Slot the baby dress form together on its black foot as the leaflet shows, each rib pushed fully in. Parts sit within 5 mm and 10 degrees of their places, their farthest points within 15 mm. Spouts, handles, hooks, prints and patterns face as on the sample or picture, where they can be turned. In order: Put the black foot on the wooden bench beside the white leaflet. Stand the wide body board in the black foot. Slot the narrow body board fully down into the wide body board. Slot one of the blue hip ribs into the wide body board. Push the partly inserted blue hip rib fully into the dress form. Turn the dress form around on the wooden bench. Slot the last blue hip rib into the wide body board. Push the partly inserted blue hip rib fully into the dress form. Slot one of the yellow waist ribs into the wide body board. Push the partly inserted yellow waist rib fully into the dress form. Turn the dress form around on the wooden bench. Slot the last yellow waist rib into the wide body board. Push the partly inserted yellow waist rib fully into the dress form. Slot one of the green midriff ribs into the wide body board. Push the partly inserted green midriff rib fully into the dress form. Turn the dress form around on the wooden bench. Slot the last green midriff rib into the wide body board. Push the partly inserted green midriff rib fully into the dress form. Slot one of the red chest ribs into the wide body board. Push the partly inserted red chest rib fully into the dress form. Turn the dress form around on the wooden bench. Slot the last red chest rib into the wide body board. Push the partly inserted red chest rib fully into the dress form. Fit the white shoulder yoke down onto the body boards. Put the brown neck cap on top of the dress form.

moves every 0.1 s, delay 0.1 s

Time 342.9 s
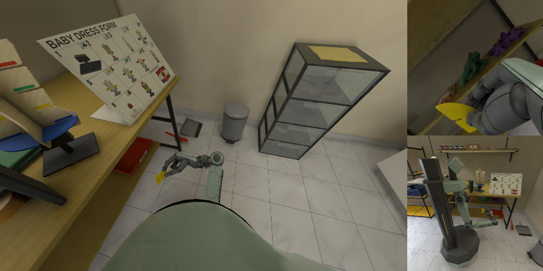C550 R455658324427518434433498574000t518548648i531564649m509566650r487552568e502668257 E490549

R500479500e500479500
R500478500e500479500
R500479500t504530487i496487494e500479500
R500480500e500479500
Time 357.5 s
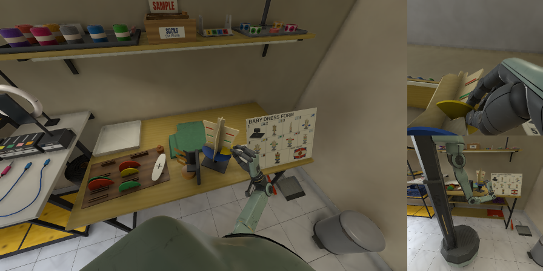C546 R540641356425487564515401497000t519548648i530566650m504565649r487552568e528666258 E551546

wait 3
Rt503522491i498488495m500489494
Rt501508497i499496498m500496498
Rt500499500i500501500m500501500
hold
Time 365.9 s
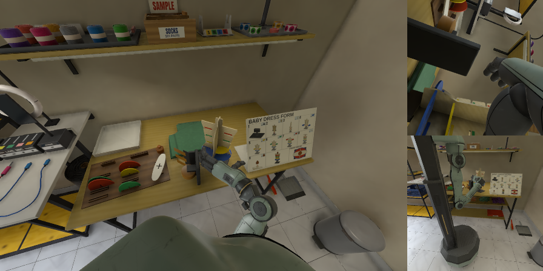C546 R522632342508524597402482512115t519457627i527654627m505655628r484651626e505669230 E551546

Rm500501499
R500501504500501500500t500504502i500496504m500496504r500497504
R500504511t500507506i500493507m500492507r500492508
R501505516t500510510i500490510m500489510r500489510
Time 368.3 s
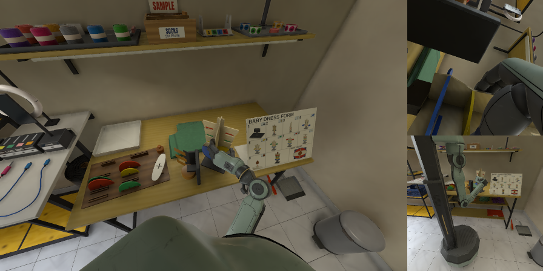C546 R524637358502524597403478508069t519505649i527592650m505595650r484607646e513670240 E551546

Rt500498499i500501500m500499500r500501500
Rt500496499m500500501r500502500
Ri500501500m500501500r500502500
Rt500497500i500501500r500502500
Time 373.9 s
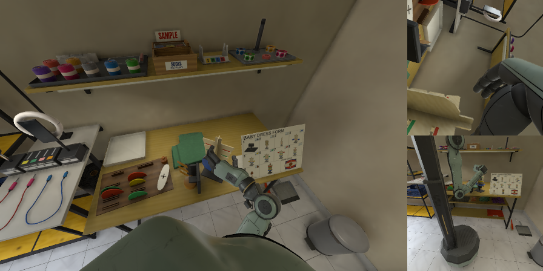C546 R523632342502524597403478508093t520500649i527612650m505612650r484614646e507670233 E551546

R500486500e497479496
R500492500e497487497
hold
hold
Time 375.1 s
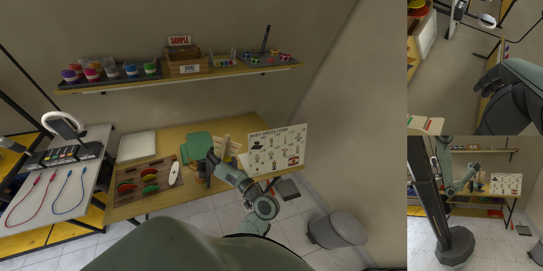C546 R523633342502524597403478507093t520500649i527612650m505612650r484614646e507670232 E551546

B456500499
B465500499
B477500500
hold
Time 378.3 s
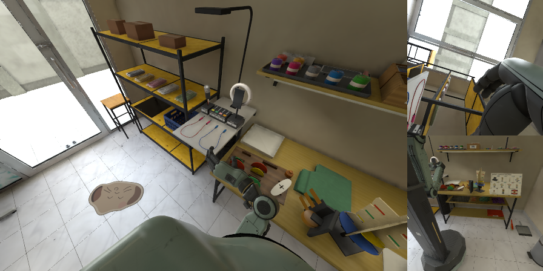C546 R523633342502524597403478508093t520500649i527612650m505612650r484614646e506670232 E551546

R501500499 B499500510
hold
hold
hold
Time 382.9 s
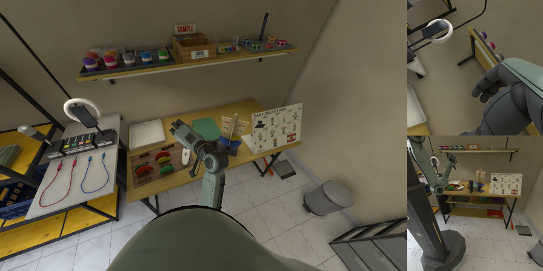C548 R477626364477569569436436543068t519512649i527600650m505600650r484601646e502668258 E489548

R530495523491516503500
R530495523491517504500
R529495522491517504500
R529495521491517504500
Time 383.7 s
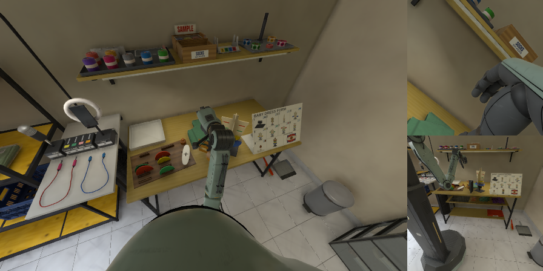C548 R504622383497585552476449583068t520512649i527600650m505600650r484601646e508660283 E489548

R528495520492517504500
R528496520492517504500
R527496520491517504500
R527496519491517504500
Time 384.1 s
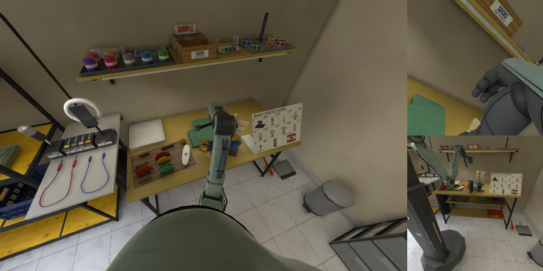C548 R517621391502591541502459591068t520512649i527600650m505600650r484601646e510654295 E489548

R527496519492517504500
R527497519492517503500
R526497518492516503500
R526497517492516504500
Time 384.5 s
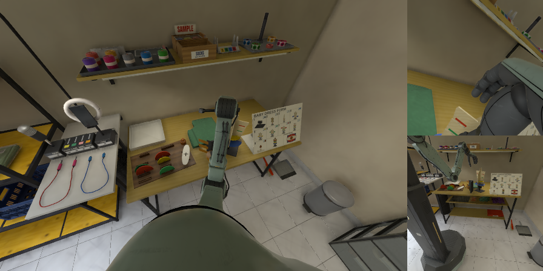C548 R529620398505596528528472592068t520512649i527600650m505600650r484601646e513645307 E489548

R526498517492517504500
R525500517492517503500
R524502516492517503500
R524503515492517503500
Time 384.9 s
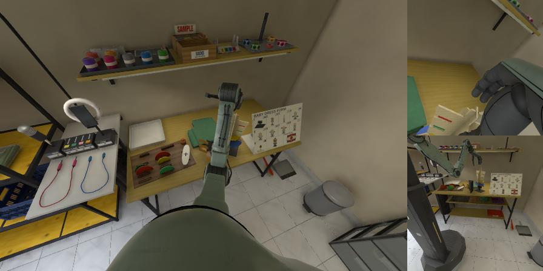C548 R540620405504599514552486584068t520512649i527600650m505600650r484601646e515635317 E489548

R523507514492517503500
R521512513493515503500
R516518509494512502500
R510520505496508501500
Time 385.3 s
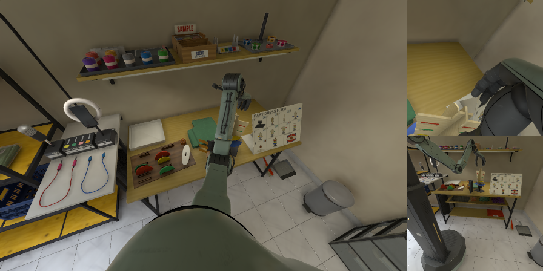C548 R550625410500600502570498571068t520512649i527600650m505600650r484601646e517627323 E489548

R503514502498504500500
R500505500
hold
R500500500500500500500
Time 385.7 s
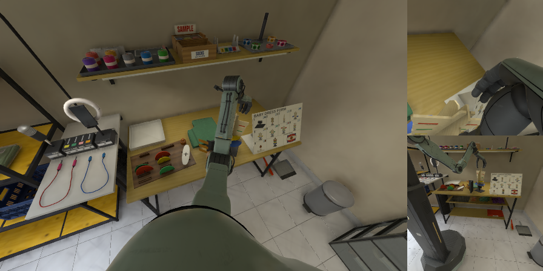C548 R551629410500600500573500568068t520512649i527600650m505600650r484601646e517627322 E489548

R500500500
R500502500
R500511501
R501522502
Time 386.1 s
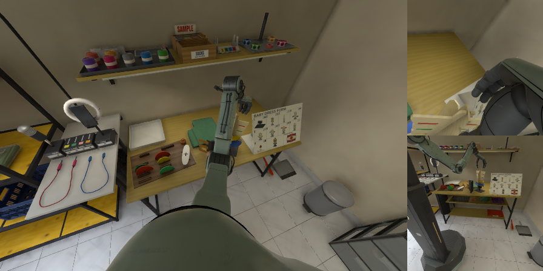C548 R551631410500600500573500568068t520512649i527600650m505600650r484601646e517628322 E489548

R502529502
R502532501
R501530500
R500524500
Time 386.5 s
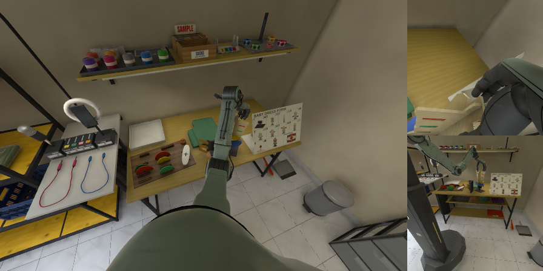C548 R551644411500600500573500568068t520512649i527600650m505600650r484601646e516634317 E489548

R500513500500495500500
R500504500500490500500
R501500500501486500500
R501499500501484500500
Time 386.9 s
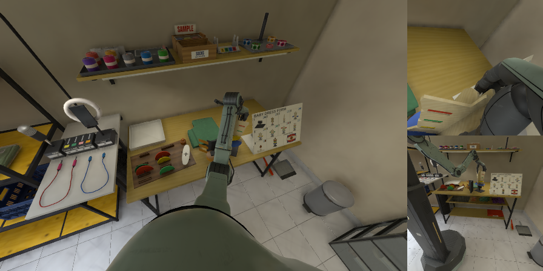C548 R552647411500600500563500578068t520512649i527600650m505600650r484601646e518636315 E489548

R500500500500483500500
R500500501500482500500
R500500501500481500500t496501499
R500500501500481500500t494503500i502499500m500499500
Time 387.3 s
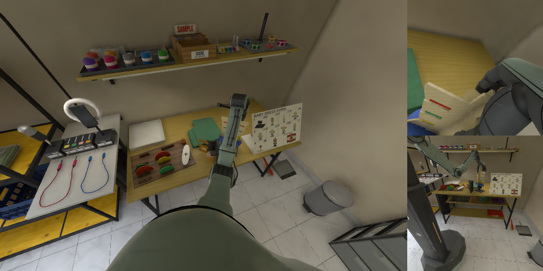C548 R552647411500600500541500591070t528511649i524600650m505600650r484601646e521637313 E489548

R500500501500480501500t492507500i503497500m500498500
R499500501500479501500t491510500i503495500m500497500
R500500500500479500500t493508499m500498500
R500500500500480500500t493506499
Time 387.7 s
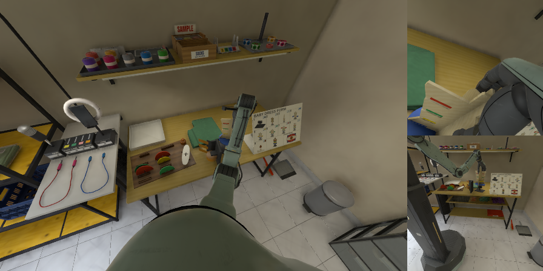C548 R552647411500600500515500599065t527515649i525601650m505597650r484601646e526636313 E489548

R500500500500480501500t492504499i503495500m500501500
R500500501500480501500t492502500i503496500
R500500501500480500500t492501500i502497500
R500499500500480500500t492500500m500501500
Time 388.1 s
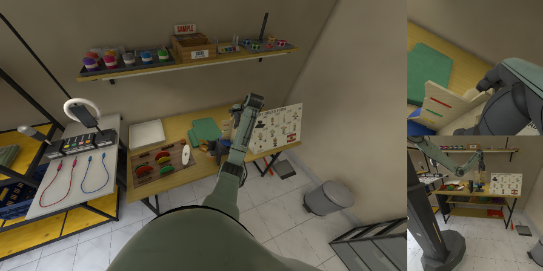C548 R552647412500600500488500599066t527514649i525600650m505598650r484601646e530633314 E489548

R500500500500480500500i502498500
R500500500500480500500
R500499500500480500500t492500500m500501500
R499500501500480501500i502499500
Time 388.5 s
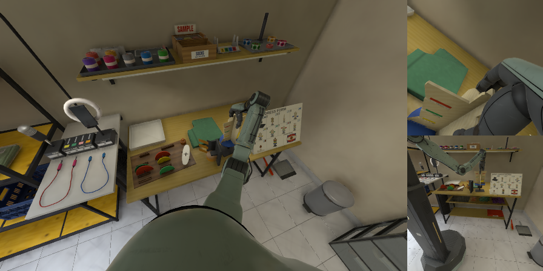C548 R552647412500600500461500592066t527514649i525600650m505599650r484601646e534628316 E489548

R499500501500480500500
R500499500500480500500
R500500500500480500500
R500500500500480500500
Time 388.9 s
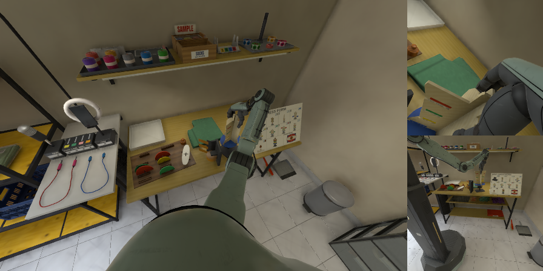C548 R552647412500600500437500578067t527513649i525600650m505599650r484601646e538620320 E489548

R499499500499480500500
R499500500500480500500
R499500500500479500500
R499500500500480500500
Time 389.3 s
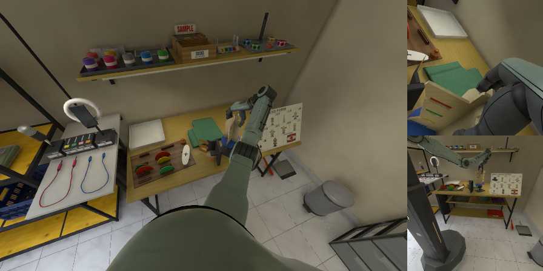C548 R551647412500600500418500557067t527513649i525600650m505599650r484601646e541610325 E489548

R499500501500480500500
R499500500500481500500
R499500500500484500500
R498499499500487500500
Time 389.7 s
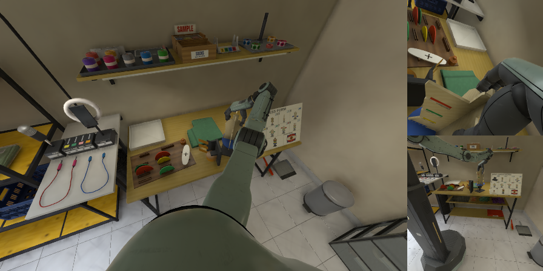C548 R551647413500600500407500536067t528513649i524600650m505599650r484601646e543595330 E489548

R499499499500495500500
R499500498500503500500
R499499498500507500500t491502499i503499500
R499499499500509500500
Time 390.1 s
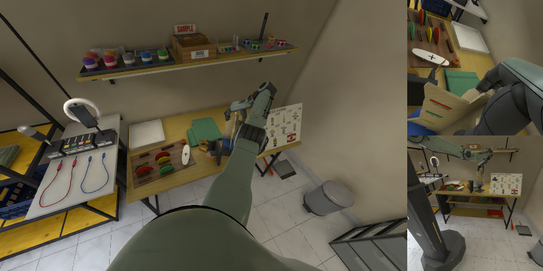C548 R551647413500600500408500540067t524513649i526599650m505599650r484601646e543598329 E489548

R500500499500509500500
R500500499500509500500t497501500
R500500499500510500500
R500500500500510500500t499500500
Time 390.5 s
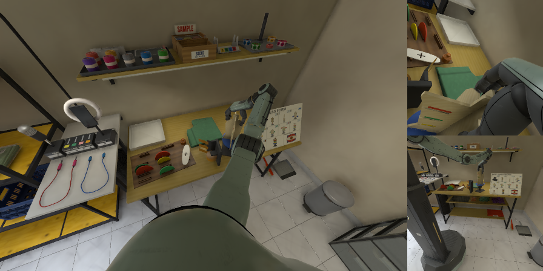C548 R551647412500600500415500553066t520514648i527599650m505599650r484601646e541607326 E489548

R500497500500509500500t500498500i500501500
R500489500
R500482500
R500478500500500500500
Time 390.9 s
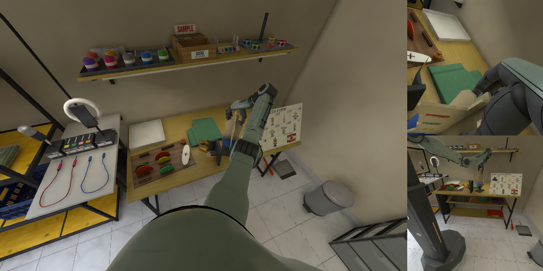C548 R551643412500600500420500560067t519513648i527599650m505599650r484601646e541609325 E489548

R500478499
R500479500
R500479500
R500478500
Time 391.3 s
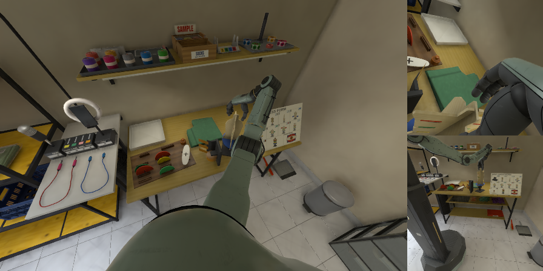C548 R551634412500600500420500560068t519513648i527599650m505599650r484601646e542606326 E489548

R500481500
R500490500
hold
hold
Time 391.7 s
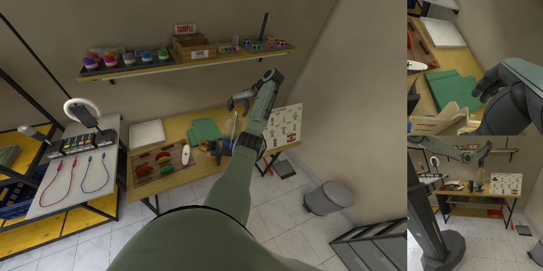C548 R551628412500600500420500560068t519513648i527599650m505599650r484601646e542603327 E489548

R500498500500504500500m500501500
R500495500499509499500t500496500i500504500m500504500r500504500
R500494500499513499500t500493500i500507500m500508500r500507500
R500493500499515499500t500490500i500510500m500510500r500510500
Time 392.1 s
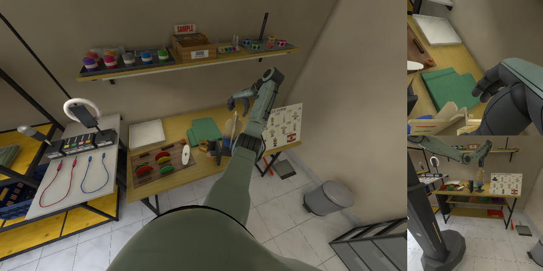C548 R551627412501600499428501569075t519509649i527603650m505603650r484604646e541606326 E489548

R501494500498517499500
R501494501498518499500
R501495500499518499500
R501495500499518499500
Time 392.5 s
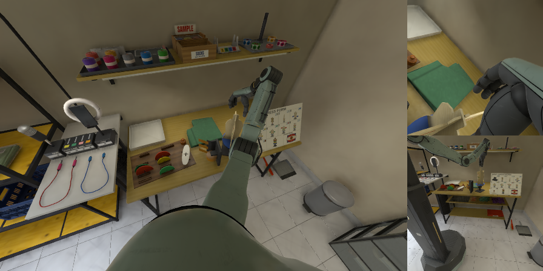C548 R552624412502600496449504586089t519502649i527610650m505610650r484611646e539611325 E489548

R500497500499518499500
R500497500500518499500
R500497500500517499500
R500498500500517500500
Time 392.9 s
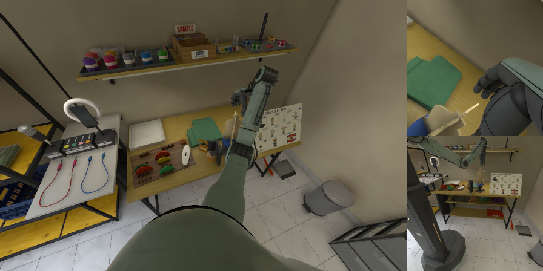C548 R552623412501600495474505596089t519502648i527610650m505610650r484611646e536615324 E489548

R500498499500518500500
R500499499500518499500
R499499499501517499500
R499499499501518499500
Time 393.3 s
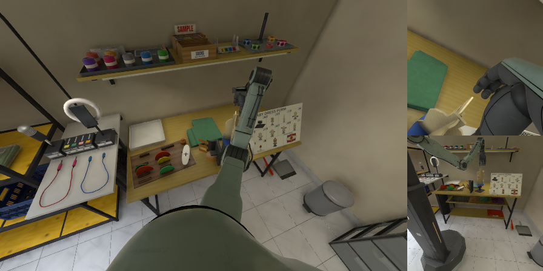C548 R552622412500600496501504600089t519502648i527610650m505610650r484611646e532619324 E489548

R500500499501518500500
R500501499501517500500
R500502498501517499500
R499504498501518499500
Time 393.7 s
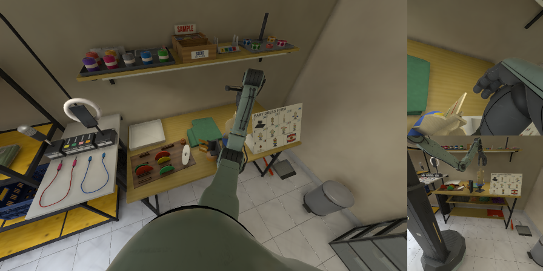C548 R552622412500600498529502596089t519502648i527610650m505610650r484611646e527622323 E489548

R499506498501517500500
R499507498501516499500
R499511499501513499500
R500513499501509500500
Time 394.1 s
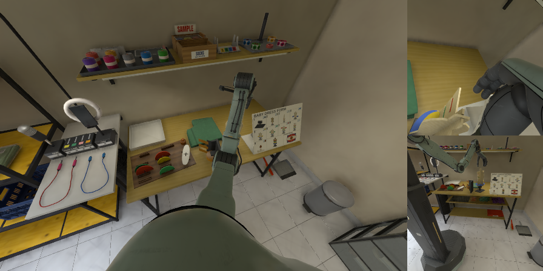C548 R552627411500600500552500585089t519502648i527610650m505610650r484611646e523626322 E489548

R500508499500505500500
R500503500
R500500500
hold
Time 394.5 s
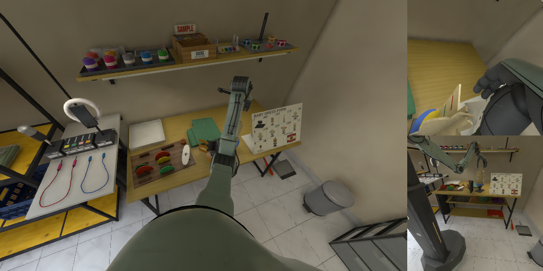C548 R552628411500600500555500584089t519502648i527610650m505610650r484611646e522627321 E489548

R500501500
R500510500
R500520500501499499500
R499526500
R499527500
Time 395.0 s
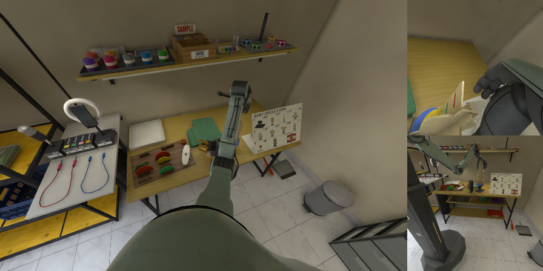C548 R552635411501600500554499584089t519502648i527610650m505610650r484611646e521632318 E489548

R500525500
R500521500
R500512500500496500500
R501504500500491500500
